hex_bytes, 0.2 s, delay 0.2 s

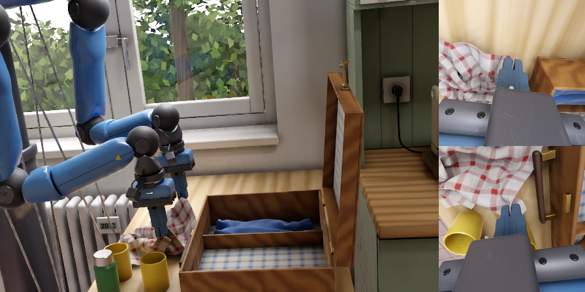R -194 564 1237, 6 100 0, 99 -6 -15, 2. L -156 564 1463, 10 99 -3, 98 -10 -16, 2. Base. Camera 659, -3 28 96, 100 10 0

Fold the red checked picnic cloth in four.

84282B72D7557F6858F3B8628827317607E285AFFF800800800
